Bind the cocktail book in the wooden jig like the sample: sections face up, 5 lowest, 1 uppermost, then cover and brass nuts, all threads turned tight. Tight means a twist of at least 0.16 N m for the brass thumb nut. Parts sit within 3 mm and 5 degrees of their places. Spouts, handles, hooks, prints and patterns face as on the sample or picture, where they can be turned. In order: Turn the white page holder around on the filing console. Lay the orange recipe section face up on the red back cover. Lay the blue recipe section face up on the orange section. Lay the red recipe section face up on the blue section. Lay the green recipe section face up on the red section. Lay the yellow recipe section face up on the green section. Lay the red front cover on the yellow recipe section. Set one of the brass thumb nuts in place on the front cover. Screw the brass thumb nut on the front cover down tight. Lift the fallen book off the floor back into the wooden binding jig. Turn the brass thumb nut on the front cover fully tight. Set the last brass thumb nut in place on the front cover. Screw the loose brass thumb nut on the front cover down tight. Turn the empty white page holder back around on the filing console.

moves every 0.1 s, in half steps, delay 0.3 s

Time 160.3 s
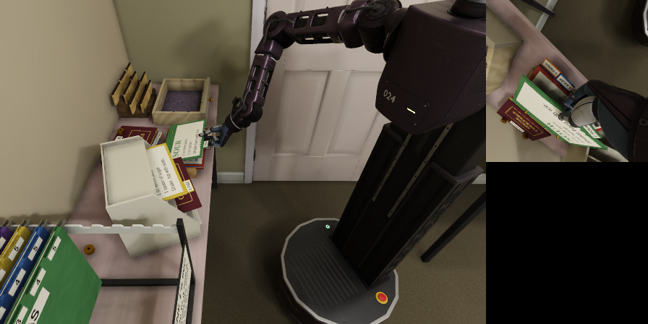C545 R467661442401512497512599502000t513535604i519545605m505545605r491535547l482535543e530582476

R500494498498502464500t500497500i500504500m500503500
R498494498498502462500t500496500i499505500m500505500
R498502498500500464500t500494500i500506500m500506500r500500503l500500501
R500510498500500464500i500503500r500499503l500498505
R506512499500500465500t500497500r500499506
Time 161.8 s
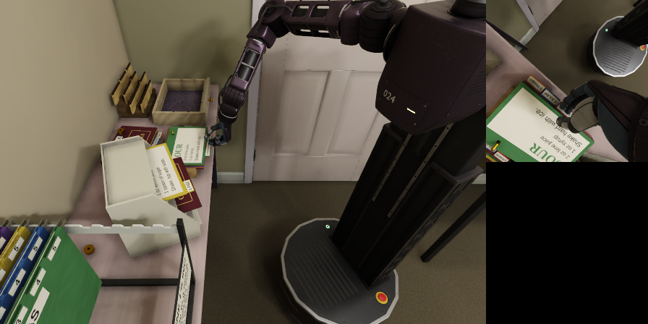C545 R474663442418557497557582502012t513527604i520552605m505552605r491534555l482533549e525573475

hold
hold
hold
R502486488500496502500
R502472473499492504500
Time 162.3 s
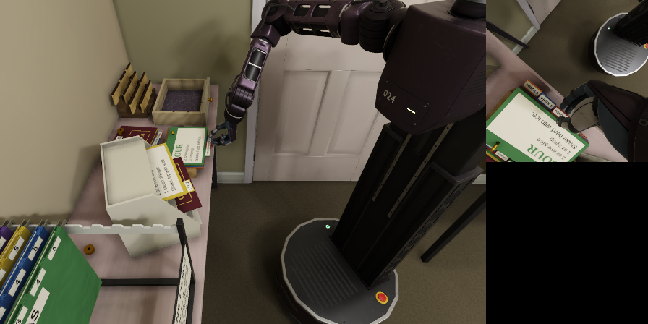C545 R477663442416554497554584502012t513527604i520552605m505552605r491534556l482533550e528573478

R500458453499488504500
R498452438499486506500
R496446415499482506500
R493442398497482509500
R492440388497480509500e461490458
R488442387497482509500
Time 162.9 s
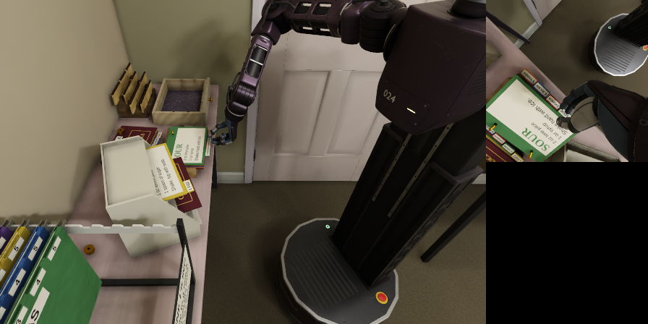C545 R477656434415552491552585505012t513527604i520552605m505552605r491534556l482533550e527571478

R486446387499482508500
R481450386499482508500
R476456392499482508500
R470464404497482507500
R467476422497482507500
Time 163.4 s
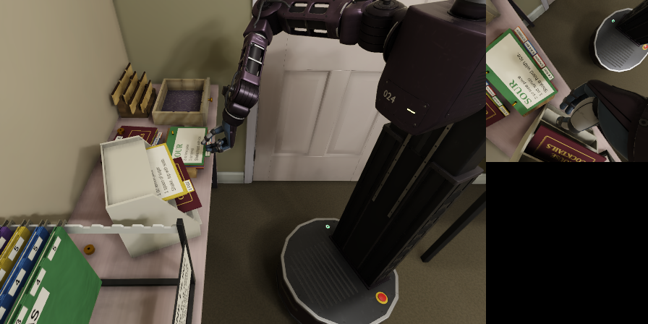C545 R474643409414546477545589511012t513527604i520552605m505552605r491534556l482533550e519569468

R468486440497484507500
R474496464499486506500
R480500479499490504500
hold
R498500498500498502500
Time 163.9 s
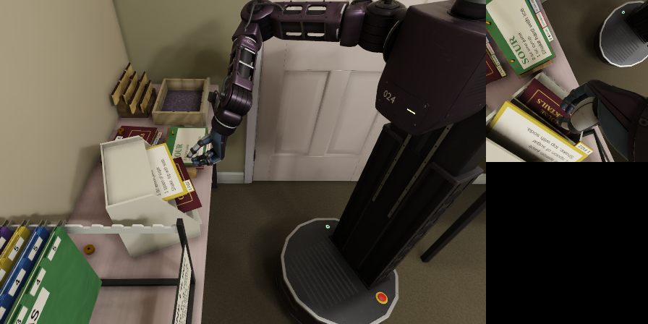C545 R467635387416541464538591516012t513527604i520552605m505552605r491534556l482533550e511568454

hold
hold
hold
R491502493
R478504487
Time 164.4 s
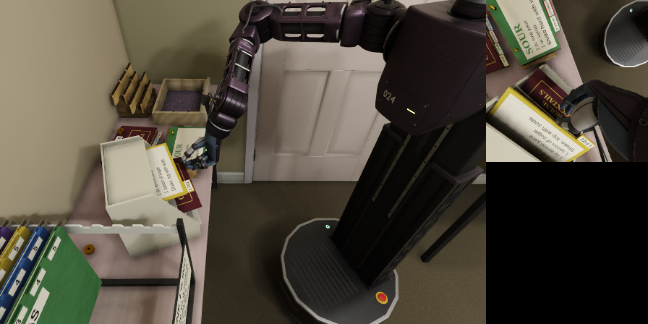C545 R464635385417539460535592517012t513527604i520552605m505552605r491534556l482533550e510569452

R467502483
R465500481
R469498483
R475498486498500502500
R484498490494500511500
R491496495489500522500t500505500i500495500m500495500
